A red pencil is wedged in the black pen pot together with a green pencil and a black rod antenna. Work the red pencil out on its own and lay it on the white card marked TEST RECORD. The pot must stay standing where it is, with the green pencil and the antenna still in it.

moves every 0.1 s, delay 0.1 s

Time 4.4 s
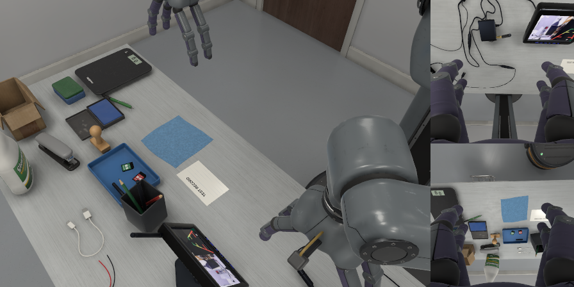C548 R477628453500600500565500424151t522413676i522587676m478587676r478413676e559541517 L538639311500600500435500576151t522588676i522412676m478412676r478588676e641586290

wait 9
R500500499t500501500i500499500m500499500r500501500
R500500496499498500500t500509500i500491500m500491500r500509500
R501499491497496501500t500512500i500488500m500488500r500512500
R501499482495493502500t500511500i500489500m500489500r500511500
R501499473493490502500t500508499i500490499m500490499r500510499
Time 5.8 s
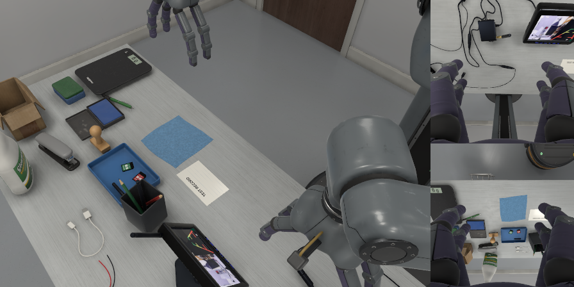C548 R477627450499600497568498427135t522423676i522577676m478577676r478423676e558543518 L538639311500600500436500576151t522588676i522412676m478412676r478588676e641586290

R501500468491488503500t500505500i500489500m500489500r500511500
R501500465489486503500t500505500i500489500m500489500r500511500
R501499464489485503500t500506500i500488500m500488500r500512500
R501500464489486504500t500508500i500489500m500489500r500511500
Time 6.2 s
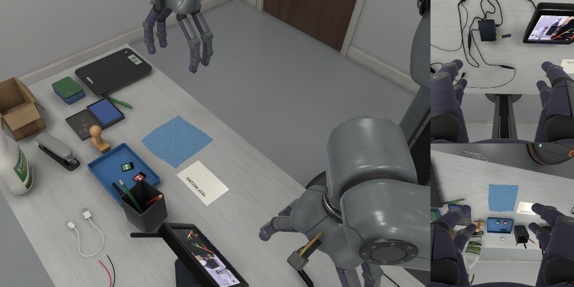C548 R477627437497599485580493440117t522429676i522566676m478566676r478434676e555548519 L538639311500600500436500576151t522588676i522412676m478412676r478588676e641586290

R501501464489486504500t500508500i500489500m500489500r500511500
R501501464489486503500t500508500i500488500m500488500r500512500
R500501464489486503500t500509500i500488498m500488498r500512498
R500502464489486503500t500509500i500488492m500488492r500512492
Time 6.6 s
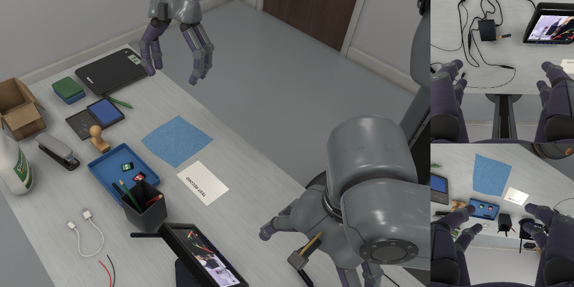C548 R477628418497594466592489463091t522440676i522551676m478551676r478449676e548561520 L538639311500600500436500576151t522588676i522412676m478412676r478588676e641586290

R500502464489486503500t500509500i500488485m500488485r500512485e486516492
R500503464490486504500t500509500i500488482m500488482r500512482e489499488
R500503464490486504500t500512492i500496492m500496492r500504492e490489484
R500503465489487503500t500512487i500497494m500497494r500503494e489492483
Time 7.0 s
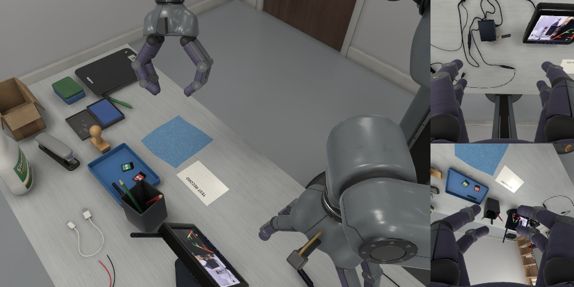C548 R477629401502588452599491486063t522452676i522534659m478534659r478466659e542562514 L538639312500600500436500576151t522588676i522412676m478412676r478588676e641586290

R499504465489487503500t500512483
R499506466489487503500t500509493i500497497m500497497r500503497
R499507465489486503500t500498502i500500499m500500499r500500499
R499508464489486504500t500500499
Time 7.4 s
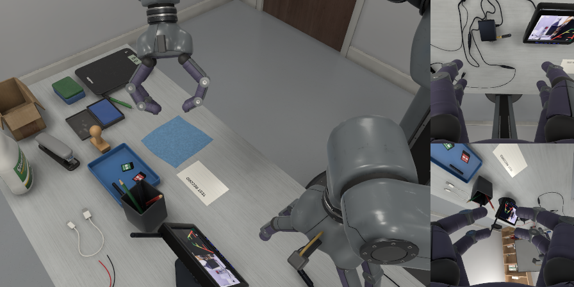C548 R476630385510580441599494509046t522467661i522532656m478532656r478468656e535561505 L538639311500600500435500576151t522588676i522412676m478412676r478588676e641586290

R498509464489486504500t500502495i500498499m500498499r500502499
R498511465488486503500t500507496i500491497m500491497r500509497
R498514465488487503500t500501497i500501500m500501500r500499500
R498518467489487504500t500500498i500503501m500503501r500497501
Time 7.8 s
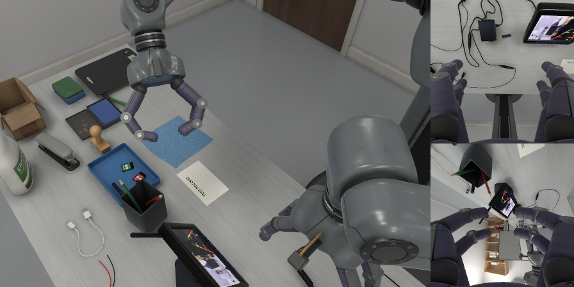C548 R475635369520570432595503531040t522469659i522528654m478528654r478472654e528564493 L538639311500600500435500576151t522588676i522412676m478412676r478588676e641586290

R497521470489487504500e486508467
R497523475490488503500e488506466
R497522482492490503500e490508470
R498520490493492502500e493508477
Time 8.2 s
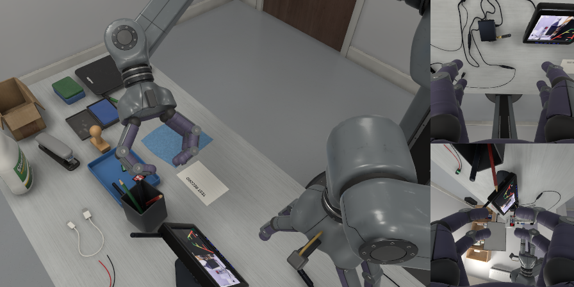C548 R474643357531561427587513548045t522468656i522533656m478533656r478467656e522568478 L538639311500600500436500576151t522588676i522412676m478412676r478588676e641586290

R498515496495494501500e496507485
R499509499497497501500e498503492
R500504499498499501500
hold
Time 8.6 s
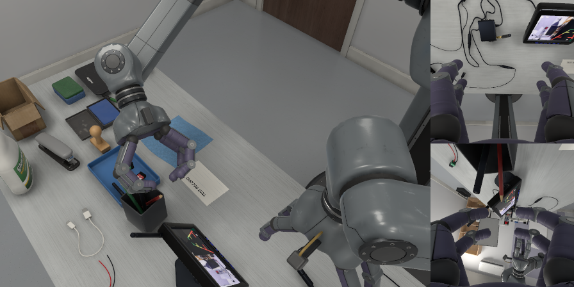C548 R473649355536557426582518554045t522468656i522533656m478533656r478467656e520570473 L538639311500600500436500576151t522588676i522412676m478412676r478588676e641586290

hold
hold
R499504500t500504499i500497500m500497500r500503500
R498510500t500506499i500495500m500495500r500505500e499498491
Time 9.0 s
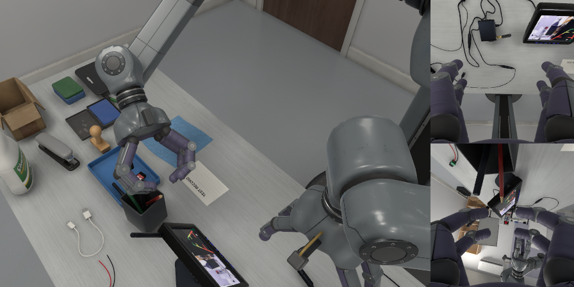C548 R473650355536557426582519554044t522468656i522532656m478532656r478468656e520570473 L538639311500600500436500576151t522588676i522412676m478412676r478588676e641586290

R496515500i500495500m500495500r500505500e499494484
R495518500t500503500i500495500m500495500r500505500e499495482
R496518500i500495500m500495500r500505500e499496481
R497514500t500501500i500495500m500495500r500505500e500496485
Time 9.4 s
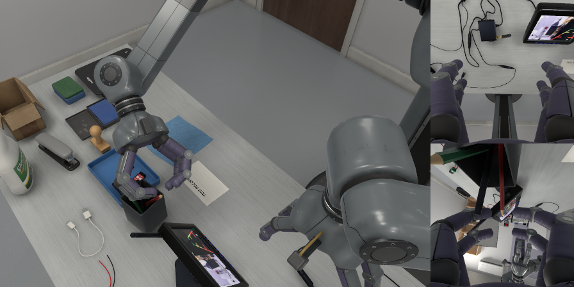C548 R471658355536557426582518554033t522474656i522526656m478526656r478474656e520568465 L538639311500600500435500576151t522588676i522412676m478412676r478588676e641586290

R498508500t500502500i500495500m500495500r500505500e500497489
R499505500t500503500i500495500m500495500r500505500e501497494
Rt500504500i500495500m500495500r500505500
R500500500t500504500i500495500m500495500r500505500
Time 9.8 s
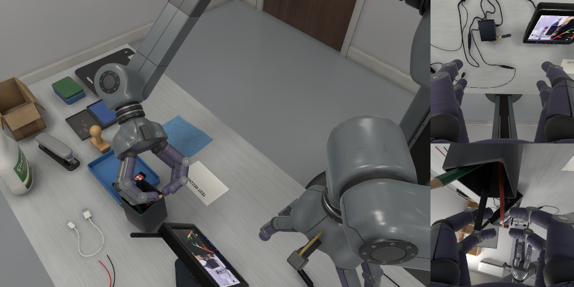C548 R471660355536557426582519554024t522477656i522520656m478520656r478480656e520567462 L538639311500600500436500576151t522588676i522412676m478412676r478588676e641586290

R500500501501500500500t500504500i500495500m500495500r500505500
Rt500504500i500495500m500495500r500505500
Rt500504500i500495500m500495500r500505500
Rt500504500i500495500m500495500r500505500
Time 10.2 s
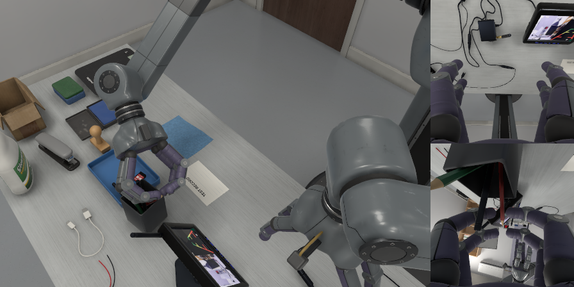C548 R471660355536557426582518554013t522482656i522514656m478514656r478485656e520567462 L538639311500600500436500576151t522588676i522412676m478412676r478588676e641586290

Rt500504500i500495500m500495500r500505500
Rt500504500i500495500m500495500r500505500
Rt500505500i500495500m500495500r500505500
Rt500505500i500495500m500495500r500505500
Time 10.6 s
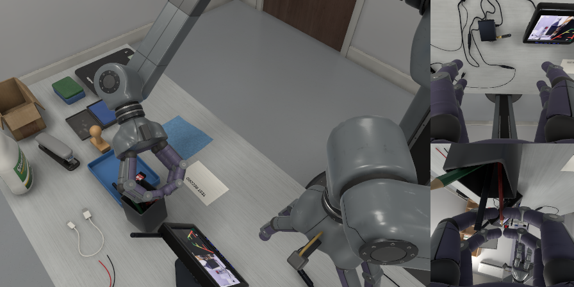C548 R471660355536557426582518554003t522487656i522509656m478509656r478491656e520567462 L538639311500600500436500576151t522588676i522412676m478412676r478588676e641586290

Rt500505500i500497500
Rt500500499i500498499m500498499r500502499
R501500500t500502498i500495497m500496497r500504497
R502498500t500503496i500492494m500493495r500507495
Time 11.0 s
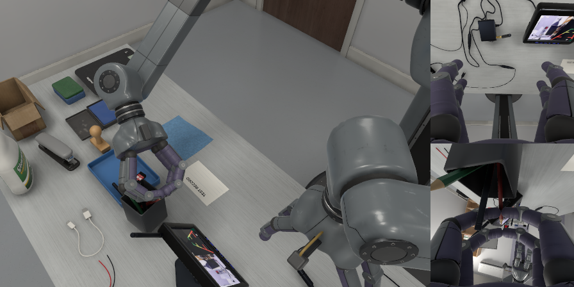C548 R471660355536557426582518554000t522488656i522508657m478508657r478492657e520567462 L538639311500600500436500576151t522588676i522412676m478412676r478588676e641586290

R503494499t500505497m500492495r500508495
R505489498t500506496i500492495m500492495r500508495
R508485496
R511479493
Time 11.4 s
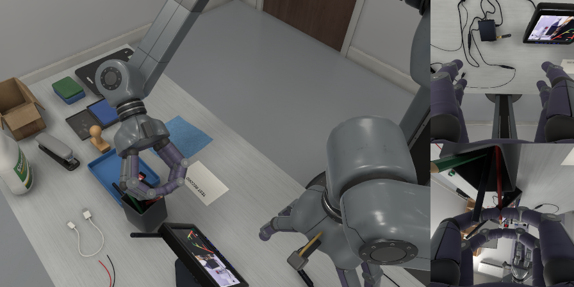C548 R473656354536557426582518554000t522488656i522507656m478507656r478493656e520564464 L538639311500600500436500576151t522588676i522412676m478412676r478588676e641586290

R513474491
R515470489
R516469488
R516470488
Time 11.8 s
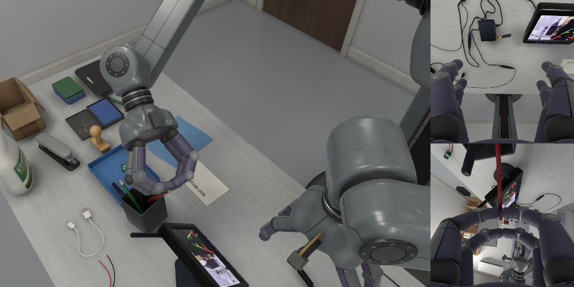C548 R479643350535557426582518554000t522488656i522507656m478507656r478493656e523556466 L538639311500600500436500576151t522588676i522412676m478412676r478588676e641586290

R513473489
R509481492
R506489495
R503495498
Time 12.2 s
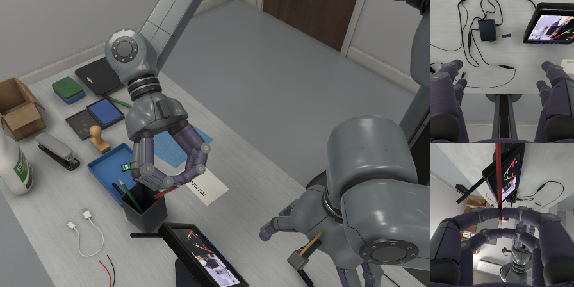C548 R484635346536558426582518554000t522488656i522507656m478507656r478493656e525551467 L538639311500600500436500576151t522588676i522412676m478412676r478588676e641586290

hold
hold
hold
R502498504501499501500
R505497509503499503500
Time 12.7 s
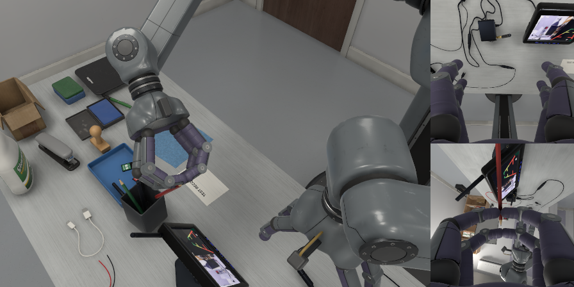C548 R484634346536558427582518554000t522488656i522507656m478507656r478493656e525551467 L538639311500600500436500576151t522588676i522412676m478412676r478588676e641586290

R511500516506497505500e507488510
R516504521510495507500e508487512
R517512524512494509500e508489513
R517519525513494510500e507492511
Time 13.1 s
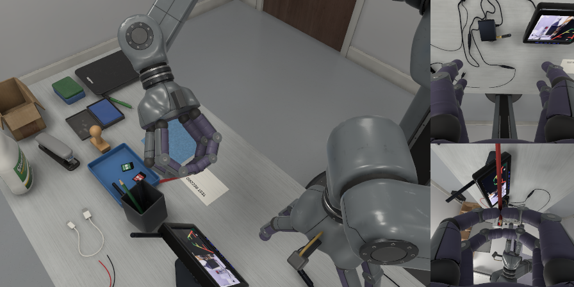C548 R490637355533571437576519562000t522488656i522507656m478507656r478493656e529545473 L538639311500600500436500576151t522588676i522412676m478412676r478588676e641586290

R517523524514494510500e506492506
R516525523514494509500e505491501
R515527521514493509500e503494497
R514529519514493510500e501497495
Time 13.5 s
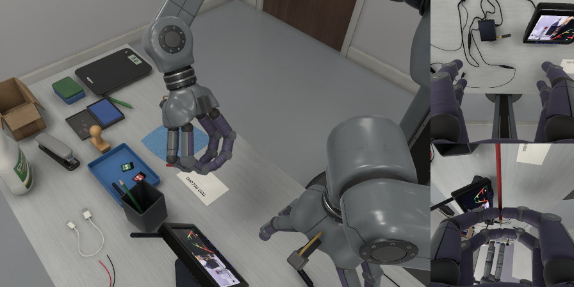C548 R497649366526586456568516572000t522488656i522507656m478507656r478493656e531542475 L538639311500600500436500576151t522588676i522412676m478412676r478588676e641586290

R514531518513494510500e500497492
R513532517513494510500e499498489
R512533516514493510500e497500484
R511533514514494510500e497501480
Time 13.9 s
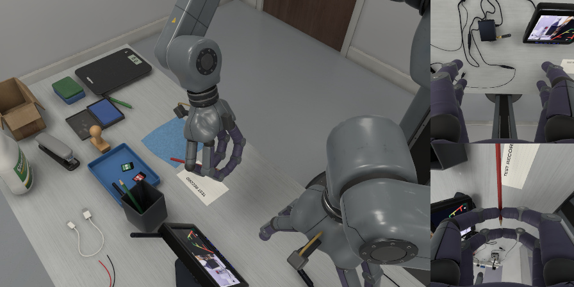C548 R503663375516596477558510581000t522488656i522507656m478507656r478493656e530542471 L538639311500600500436500576151t522588676i522412676m478412676r478588676e641586290

R510533512513494509500e496503478
R509533510511495508500e494507478
R507532507509496507500e492512481
R505532505506497505500e491517486
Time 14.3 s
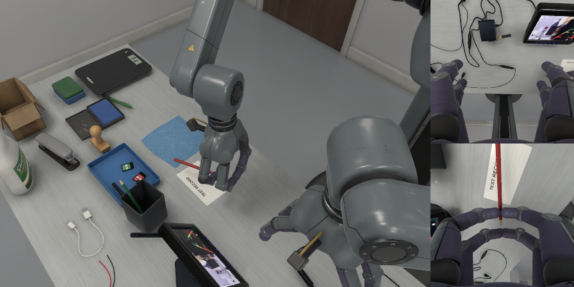C548 R506679380505600495551502586000t522488656i522507656m478507656r478493656e527546462 L538639311500600500436500576151t522588676i522412676m478412676r478588676e641586290

R504528503503498503500e491520492
R503524501e491520496
R502519499e494514496
R501515499500500500500e496510495
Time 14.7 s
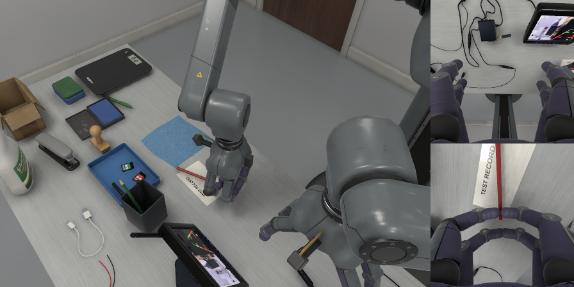C548 R507689380502600498550500587000t522488656i522507656m478507656r478493656e524552460 L538639311500600500436500576151t522588676i522412676m478412676r478588676e641586290

R501510500
R501505500
hold
hold
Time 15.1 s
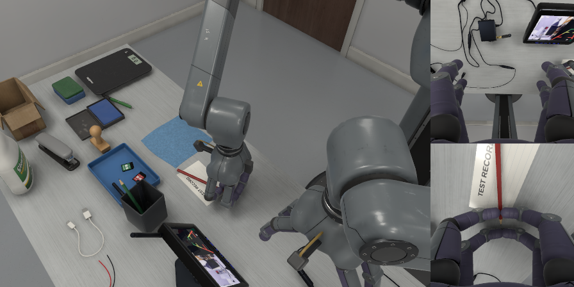C548 R508693380502600498549500587000t522488656i522507656m478507656r478493656e523555458 L538639311500600500435500576151t522588676i522412676m478412676r478588676e641586290

R500501500t500505497i500494497m500494497r500506497
Rt500502499i500498499m500498499r500502499
R500501500t500499500i500501500m500501500r500499500
Rt500497500i500502500m500502500r500498500
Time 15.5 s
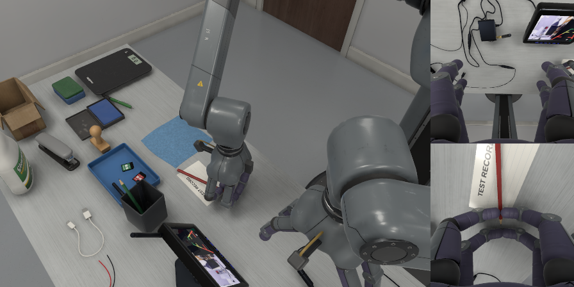C548 R508693380502600498550500587001t522488656i522508656m478508656r478492656e523555458 L538639311500600500436500576151t522588676i522412676m478412676r478588676e641586290

Rt500496500i500504500m500503500r500497500
Rt500493500i500509500m500508500r500492500
R500495500t500487501i500516500m500516500r500484500
R500490500t500482501i500521500m500521500r500479500
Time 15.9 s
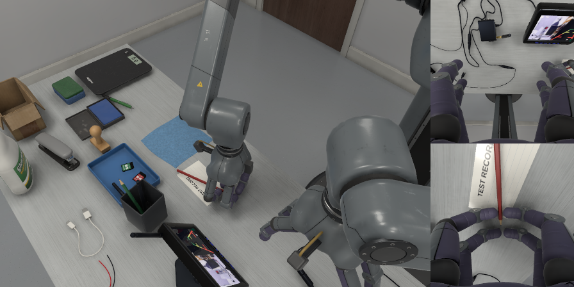C548 R508692380502600498549500587017t522480656i522516656m478516656r478484656e523555458 L538639311500600500436500576151t522588676i522412676m478412676r478588676e641586290

R501481501t500488501
R503473502
R505464504
R508459507
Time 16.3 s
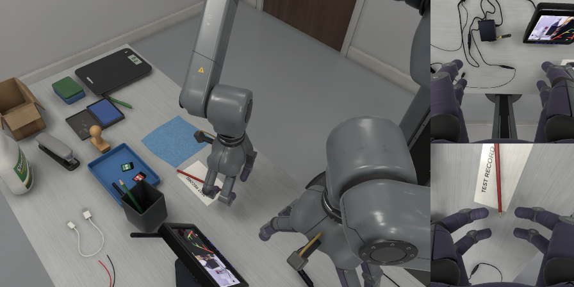C548 R509681381502600498550501587045t522467657i522532656m478532656r478468656e526549464 L538639311500600500436500576151t522588676i522412676m478412676r478588676e641586290

R512458509t500500499e509487529
R514460511e508495534
R514466512e509494529
R512474511e508494521
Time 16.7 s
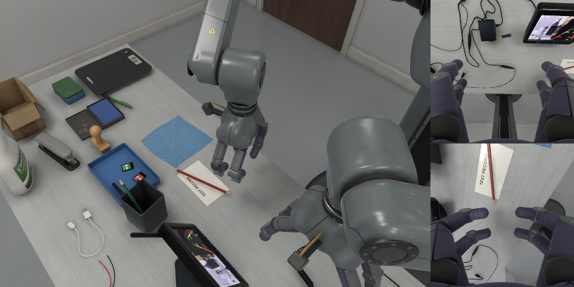C548 R515664386502600497550501587045t522468656i522532656m478532656r478468656e530544478 L538639311500600500436500576151t522588676i522412676m478412676r478588676e641586290

R509483507e505497513
R506490504
R503496502
hold
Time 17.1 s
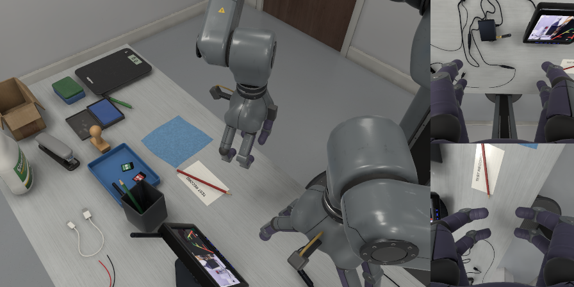C548 R517658388502600498550501587045t522468656i522532656m478532656r478468656e532543482 L538639311500600500435500576151t522588676i522412676m478412676r478588676e641586290

hold
hold
hold
hold
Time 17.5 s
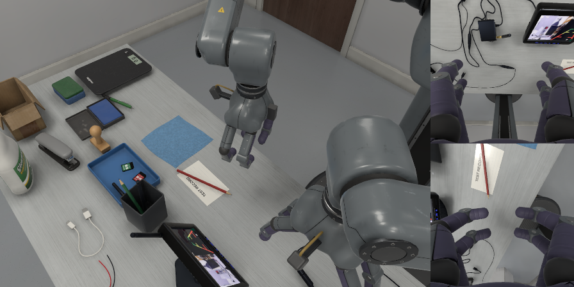C548 R517658388502600498550500587045t522468656i522532656m478532656r478468656e532543482 L538639311500600500436500576151t522588676i522412676m478412676r478588676e641586290

hold
hold
hold
hold
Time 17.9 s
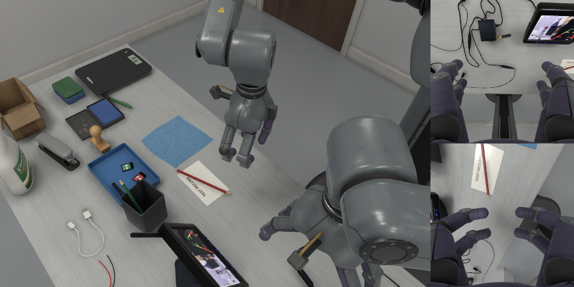C548 R517658388502600498550500587045t522468656i522532656m478532656r478468656e532543482 L538639311500600500436500576151t522588676i522412676m478412676r478588676e641586290

done
